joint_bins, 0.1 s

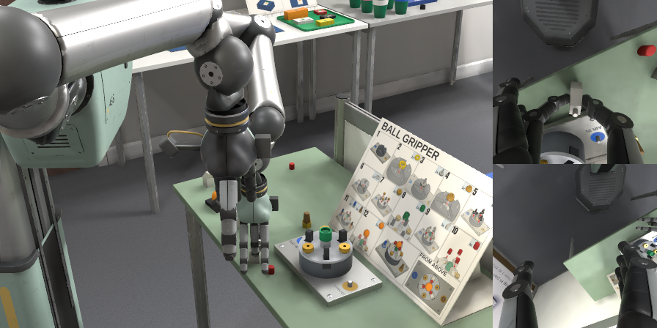R joints 151 62 -130 138 -82 29 69, 361 -303 396, 0 0 -100, 0 100 0, 126, tips 0 -75 145, 23 74 147, 0 74 147, -23 74 147. L joints 74 31 -112 113 -66 -25 79, 366 130 43, 0 0 -100, 1 100 0, 13, tips 0 18 145, 23 -87 141, 0 -13 146, -23 -87 142. Torso joints 808. Base. Camera 440 -1092 897, -6 88 -46, 100 5 -4

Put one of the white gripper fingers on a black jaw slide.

128 128 128 128 128 128 128 255 128 128 128 128 128 128 128 128 128 128 128 128 132 129 130 133 123 131 129 0 128 128 128 128 131 130 128 128 128 128 128 128 128 128 128 128
